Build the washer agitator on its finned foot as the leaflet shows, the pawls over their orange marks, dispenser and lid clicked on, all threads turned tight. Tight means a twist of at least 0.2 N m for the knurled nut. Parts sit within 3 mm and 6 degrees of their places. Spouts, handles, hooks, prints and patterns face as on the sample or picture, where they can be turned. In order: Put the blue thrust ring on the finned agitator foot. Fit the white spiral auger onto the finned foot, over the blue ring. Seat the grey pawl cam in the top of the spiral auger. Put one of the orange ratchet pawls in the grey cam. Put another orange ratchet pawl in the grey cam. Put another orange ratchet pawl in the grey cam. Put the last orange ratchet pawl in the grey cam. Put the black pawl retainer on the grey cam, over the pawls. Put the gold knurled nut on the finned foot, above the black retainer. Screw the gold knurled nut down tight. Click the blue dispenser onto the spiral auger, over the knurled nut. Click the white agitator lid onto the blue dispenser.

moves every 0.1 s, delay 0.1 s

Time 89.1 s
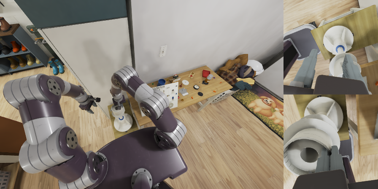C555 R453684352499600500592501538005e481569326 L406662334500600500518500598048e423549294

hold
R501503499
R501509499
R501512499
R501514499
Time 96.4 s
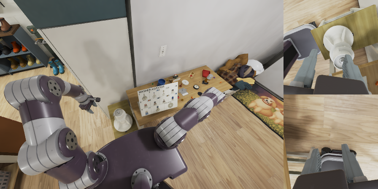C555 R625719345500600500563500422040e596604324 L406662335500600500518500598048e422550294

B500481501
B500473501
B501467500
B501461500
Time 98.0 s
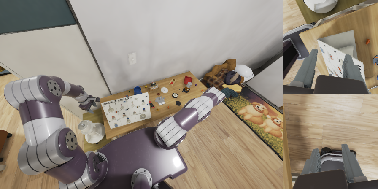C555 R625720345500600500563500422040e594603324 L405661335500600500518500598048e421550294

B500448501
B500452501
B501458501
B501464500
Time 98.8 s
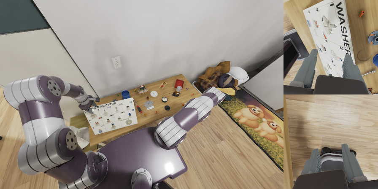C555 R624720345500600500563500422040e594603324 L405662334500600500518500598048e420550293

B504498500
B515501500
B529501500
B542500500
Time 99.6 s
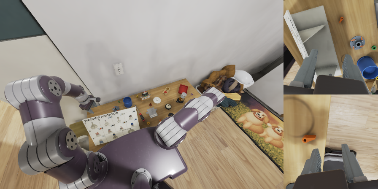C555 R625720344500600499563499422040e595604322 L406662334500600499518501598048e422550292

R500497495 B525500500
B510500500
hold
hold
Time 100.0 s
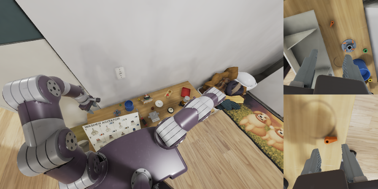C555 R626720344500600500563500422040e596603323 L406662333500600500518500598048e422549292

hold
hold
hold
hold
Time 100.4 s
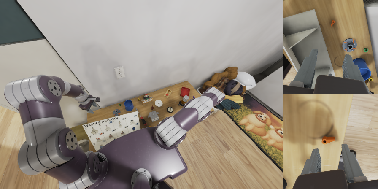C555 R625720345500600500563500422040e595604324 L406662335500600500518500598048e422550294

hold
hold
hold
L503507503
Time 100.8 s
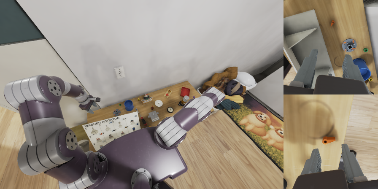C555 R625720345500600500563500422040e595604324 L406661335500600500518500598048e421550294

L507517508
L513528513
L518536517
L520541519
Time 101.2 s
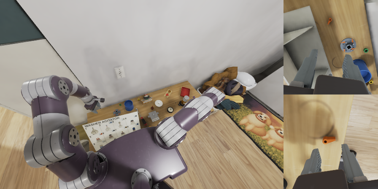C555 R625720345500600500563500422040e595604324 L411673340500600499518501598048e423559302

L521544520
L521544521
L521544521
L522544520
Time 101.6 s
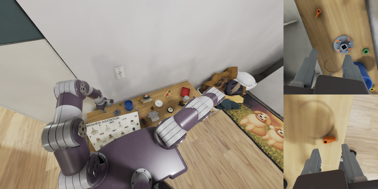C555 R625720345500600500563500422040e595604324 L421693349500600499518501598048e427576314

L521543520
L520542519
L518540517
L512532512
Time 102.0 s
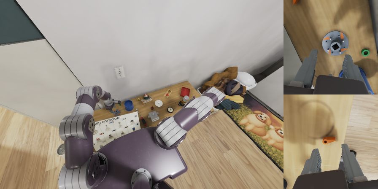C555 R625720345500600500563500422040e595603324 L430712358500600499518501598048e433596321

L506523506
L502511502
hold
L500499499
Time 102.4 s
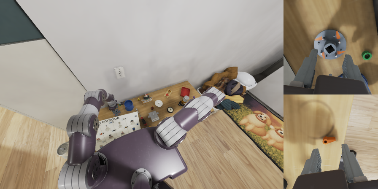C555 R625720345500600500563500422040e595603324 L431719359500600500518500598048e434602322

hold
L499500499
L499506499
L499513498
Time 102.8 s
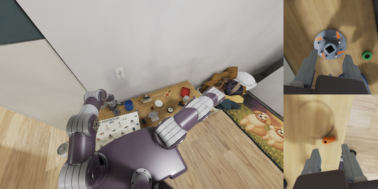C555 R625720345500600500563500422040e595603324 L431720359500600500518500598048e434604322

L498517498
L498518498
L499515498
L500510499500500500500
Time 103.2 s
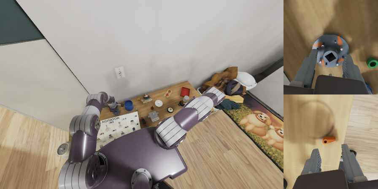C555 R625720345500600500563500422040e595603324 L431728359500600500518500598048e434611322

hold
hold
L499499499500500500471
hold
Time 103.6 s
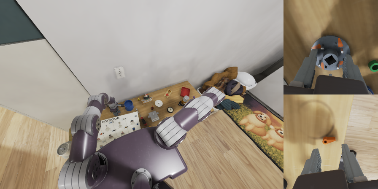C555 R625720345500600500563500422040e595603324 L431729359500600499518501598033e434613322

hold
hold
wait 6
L499493498
L499484497
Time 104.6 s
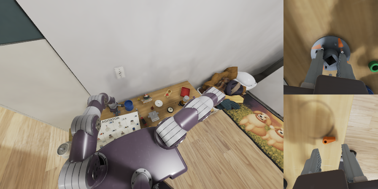C555 R625720345500600500563500422040e595603324 L431728359500600499518501598027e434612322

L499472495500501500500
L499462492500503500500
L498455487500504500500
L498451483499504500500
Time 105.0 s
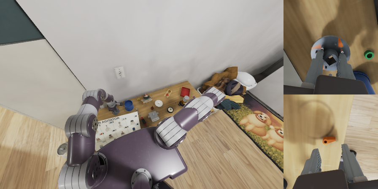C555 R625720345500600500563500422040e595604324 L431713356500600501522499598027e434595320

L498449482499505500500
L497449482499505500500
L497449481499505500500
L497449481499505500500
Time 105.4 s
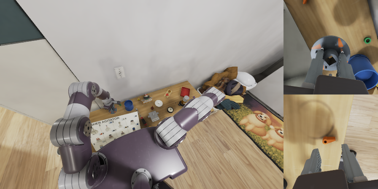C555 R625720345500600500563500422040e595604324 L430690349499600501529499596027e433573313

L497450481499505500500
L498450482499505500500
L498451482499505500500
L498456483499504500500
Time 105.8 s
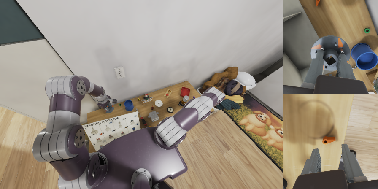C555 R625720345500600500563500422040e595604324 L429669341499600501537499593027e434554300

L498465487499503500500
L498476491499503500500
L498488495
hold
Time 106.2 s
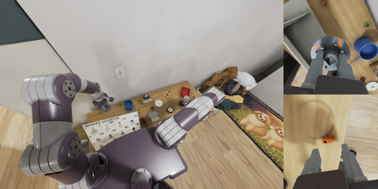C555 R625720345500600500563500422040e595604324 L428658338499600500540500592027e434547293

L499499499
hold
R499500499
R500505500
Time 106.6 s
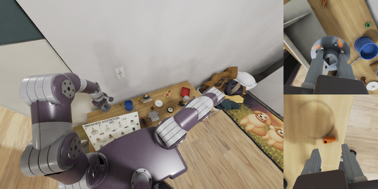C555 R625720345500600500563500422040e595604324 L428658338499600500540500592027e434547293

R500510501500499500500
R500514501
R499516500500499500500
R499513499
